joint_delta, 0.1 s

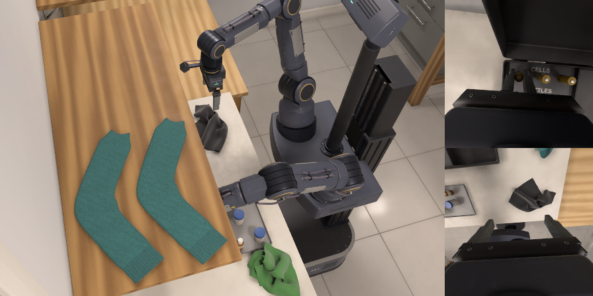R joints -14 11 8 87 -20 90 24, 410 -176 287, 0 0 -100, 0 -100 0, 110. L joints -2 57 -5 53 -20 47 7, 730 227 59, 41 0 -91, 0 -100 0, 17. Torso joints 462. Base. Camera 724 825 1466, -20 -54 -82, -95 30 3

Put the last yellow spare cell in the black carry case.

L502504499502500493501483 B500500500
